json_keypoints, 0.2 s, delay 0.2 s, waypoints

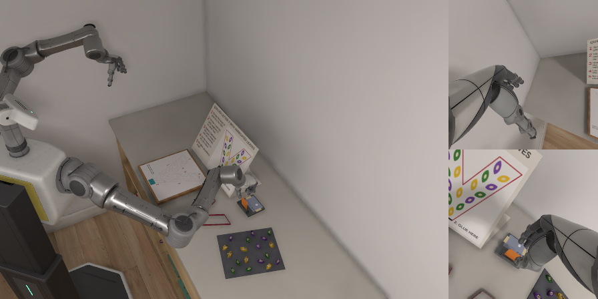R 471 -740 122, 0 8 -100, 79 -61 -5, 31, tips 15 27 135, 25 74 135, 7 75 136, -11 44 71. L 672 -54 492, 0 0 -100, -100 0 0, 104, tips 9 10 133, 25 -112 135, 6 -113 135, -11 -113 131. Base. Camera -747 -995 1547, 70 20 -68, 29 -96 1
{"right": {"points": [471.9, -749.6, 241.3, 451.2, -724.6, 123.0, 491.8, -755.8, 120.4], "thumb": [14.6, 26.9, 134.5], "index": [25.2, 74.2, 135.3], "middle": [6.6, 74.5, 135.5], "ring": [-10.8, 43.7, 71.2]}, "left": {"points": [671.9, -54.0, 612.4, 609.8, -53.7, 492.5, 733.5, -53.7, 492.3], "thumb": [8.8, 9.9, 133.1], "index": [24.9, -112.5, 134.8], "middle": [6.5, -112.6, 135.3], "ring": [-11.4, -113.2, 131.3]}, "base": [0.0, 0.0, 0.000]}

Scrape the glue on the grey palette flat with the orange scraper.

{"right": {"points": [477.2, -748.9, 223.1, 458.0, -731.3, 103.2, 495.6, -765.6, 102.9], "thumb": [14.5, 27.1, 134.2], "index": [25.6, 73.7, 135.0], "middle": [6.9, 74.0, 134.7], "ring": [-10.9, 42.8, 72.3]}, "left": {"points": [671.5, -53.7, 612.8, 609.5, -53.5, 492.9, 733.2, -53.6, 492.7]}, "base": [0.2, 0.3, 0.001]}
